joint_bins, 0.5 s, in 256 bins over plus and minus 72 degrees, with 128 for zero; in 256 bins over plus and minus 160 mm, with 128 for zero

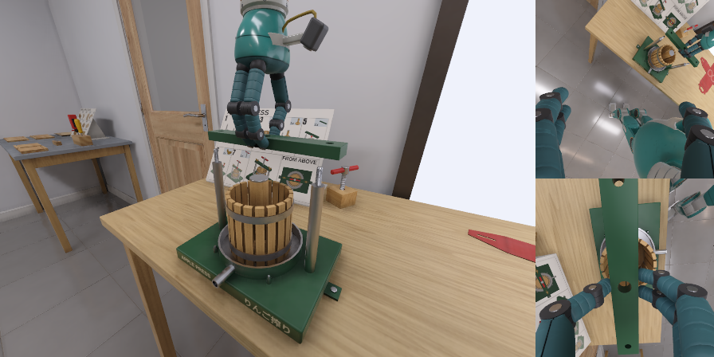R joints 103 25 -70 69 94 -96 -83, 498 33 233, 1 0 -100, -86 52 -1, 26, tips 0 -22 145, 12 21 146, -12 21 146. L joints 90 133 -45 109 -40 95 -68, 251 414 485, 37 -30 -88, 3 -94 33, 126, tips 0 75 145, 12 -74 147, -12 -74 147. Torso joints 483. Base. Head 4 21. Camera 201 7 278, 93 7 -36, 8 -100 0

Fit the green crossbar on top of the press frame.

128 126 128 128 127 128 127 23 128 128 128 128 128 128 128 128 128 128 128 128 128 128 128 128 255 128 128 128 128 128 128 128 128 128 128 128 128 128 128 128
